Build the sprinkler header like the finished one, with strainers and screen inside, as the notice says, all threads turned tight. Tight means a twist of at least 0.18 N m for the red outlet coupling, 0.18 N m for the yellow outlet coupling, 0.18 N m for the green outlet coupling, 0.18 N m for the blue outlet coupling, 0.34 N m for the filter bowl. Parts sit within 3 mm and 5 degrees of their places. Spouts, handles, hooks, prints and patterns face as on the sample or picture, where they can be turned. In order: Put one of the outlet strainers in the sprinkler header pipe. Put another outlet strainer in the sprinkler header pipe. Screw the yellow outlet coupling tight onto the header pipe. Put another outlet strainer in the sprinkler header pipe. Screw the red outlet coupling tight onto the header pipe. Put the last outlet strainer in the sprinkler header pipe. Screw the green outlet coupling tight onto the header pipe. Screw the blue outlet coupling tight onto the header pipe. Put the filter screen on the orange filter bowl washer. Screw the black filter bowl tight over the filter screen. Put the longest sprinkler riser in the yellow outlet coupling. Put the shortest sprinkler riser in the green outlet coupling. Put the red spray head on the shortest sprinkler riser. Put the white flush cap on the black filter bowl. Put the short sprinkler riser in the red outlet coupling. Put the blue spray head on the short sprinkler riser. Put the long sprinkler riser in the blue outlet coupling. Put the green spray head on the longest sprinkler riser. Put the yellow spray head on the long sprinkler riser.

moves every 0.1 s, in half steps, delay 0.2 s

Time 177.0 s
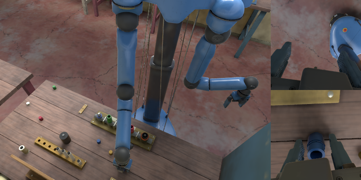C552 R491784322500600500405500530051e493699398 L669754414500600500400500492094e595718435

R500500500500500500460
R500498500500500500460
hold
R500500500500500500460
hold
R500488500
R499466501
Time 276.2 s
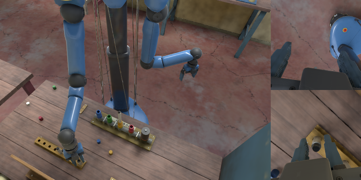C552 R429775327511597476410500457033e424703419 L604754475500600500406500467094e527718476

hold
hold
R499500501501502501467
hold
R500500500500500500500
hold
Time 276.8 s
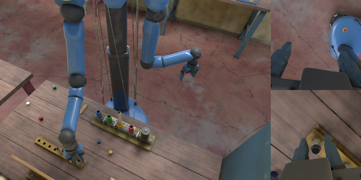C552 R429776327511597477410500457033e424703419 L604754475500600500406500467094e527718476

hold
hold
R500490500
R500474500
R504460507
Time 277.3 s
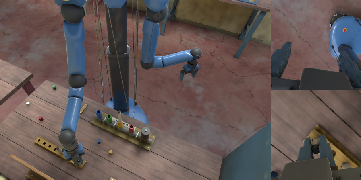C552 R429776327511597477410500457017e424703419 L604754475500600500406500467094e527718476

R513454521
R517460528
R515476528500498500500
R512488520
hold
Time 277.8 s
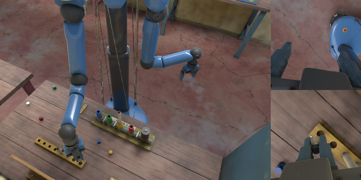C552 R432766331511597476410499457017e425707426 L604754475500600500406500467094e527718476

hold
hold
hold
R513490524
R528480549
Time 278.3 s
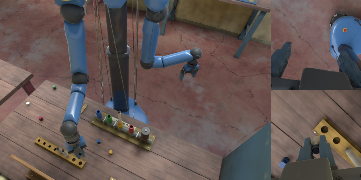C552 R433765333511597477410500456017e426708427 L604754475500600500406500467094e527718476

R539472569500498500500
R548466580
R551466585501498499500
R551466585501496499500
R551468585
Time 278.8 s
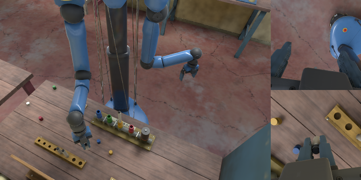C552 R441759347511597476410499456017e428713440 L604754475500600500406500467094e527718476

R551468585
R551470585501498499500
R552474587501496499500
R554478588
R551482585
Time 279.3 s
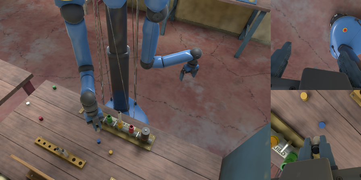C552 R455750371512597477411500454017e428717458 L604754475500600500406500467094e527718476

R541488567500498500500
R529496548
R516500524
R504500507
hold
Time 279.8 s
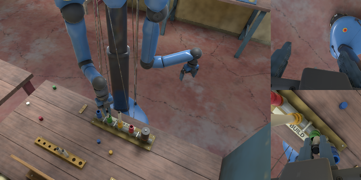C552 R467746391512596477412499452017e424718470 L604754475500600500406500467094e527718476

hold
R500510500
R501518501
R501518501
R500516500
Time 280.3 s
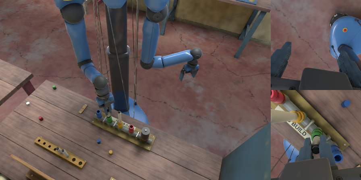C552 R467747392512597477412500452017e424718471 L604754475500600500406500467094e527718476

R500516500
R500516500
R500510500
hold
hold
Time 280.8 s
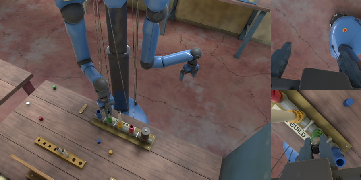C552 R467752392512597477412500452017e423718473 L604754475500600500406500467094e527718476

R500510500503500500500
R500522500
R500526500503500503500
R499532501
R499534501504498501500
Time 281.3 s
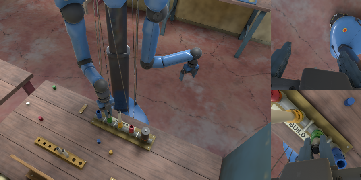C552 R467753392512597477412500452017e423718472 L604754475500600500406500467094e527718476

hold
hold
hold
R499516501503500500500
R499502501500500500500
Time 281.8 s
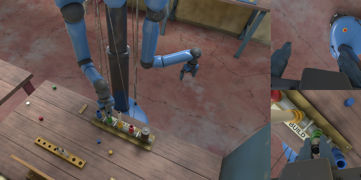C552 R467753392512597477412500452017e423718472 L604754475500600499406500467094e527718476

R500498500
hold
hold
hold
hold
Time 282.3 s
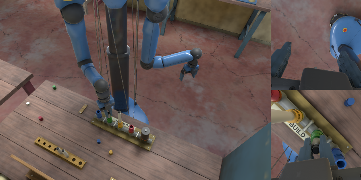C552 R467753392512597478412500452017e423718473 L604754474500600500406500467094e527718476

hold
R500498500500500500524
hold
hold
hold
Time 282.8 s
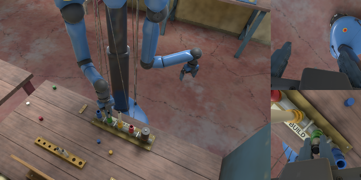C552 R467753392512597477412500452017e423718473 L604754475500600500406500467094e527718476

hold
R500500500
R500484500
R499456501
R479446493
